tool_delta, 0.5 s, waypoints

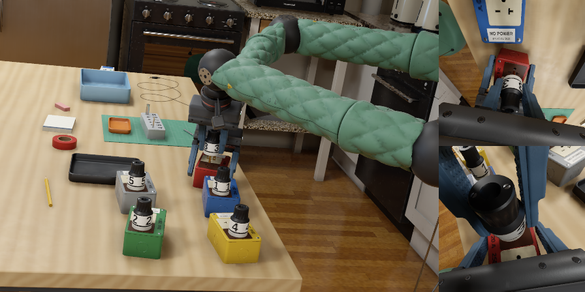R 64 610 1531, -10 70 -70, -99 0 14, 82. L 59 541 1531, 5 94 34, -99 0 14, 35. Camera 1442, 5 33 94, 99 -14 0

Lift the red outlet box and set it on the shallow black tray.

R475500480500513500500 L498500497500500500491
